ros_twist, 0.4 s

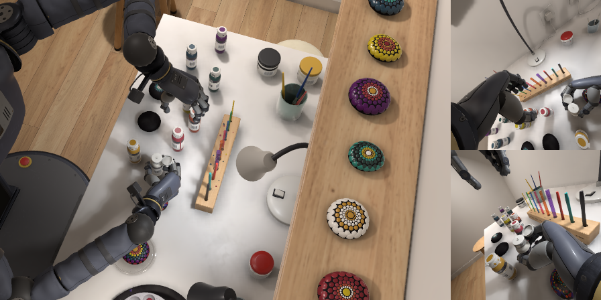R 492 86 73, -54 72 -43, 79 61 4, 25, tips 16 25 124, 22 65 125, 5 65 124, -13 62 121, -28 63 109. L 535 160 238, -3 0 -100, -100 -7 3, 59, tips 14 -10 124, 21 -84 126, 4 -84 125, -13 -85 122, -28 -86 109. Camera 730 -509 1375, -5 47 -88, 96 26 9

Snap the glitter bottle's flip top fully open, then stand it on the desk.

right_twist: {linear: {x: 0.000, y: 0.000, z: -0.038}, angular: {x: -0.01, y: -0.02, z: 0.00}}
right_gripper: {position: 0.010}
right_thumb: {thumb_x: 0.000, thumb_y: 0.000, thumb_z: 0.000}
right_index: {index_x: 0.000, index_y: 0.000, index_z: 0.000}
right_middle: {middle_x: 0.000, middle_y: 0.000, middle_z: 0.000}
right_ring: {ring_x: 0.000, ring_y: 0.000, ring_z: 0.000}
right_little: {little_x: 0.000, little_y: 0.000, little_z: 0.000}
left_twist: {linear: {x: -0.015, y: 0.097, z: 0.033}, angular: {x: -0.01, y: -0.07, z: -0.15}}
left_gripper: {position: 0.060}
left_thumb: {thumb_x: 0.000, thumb_y: 0.000, thumb_z: 0.000}
left_index: {index_x: 0.000, index_y: 0.000, index_z: 0.000}
left_middle: {middle_x: 0.000, middle_y: 0.000, middle_z: 0.000}
left_ring: {ring_x: 0.000, ring_y: 0.000, ring_z: 0.000}
left_little: {little_x: 0.000, little_y: 0.000, little_z: 0.000}
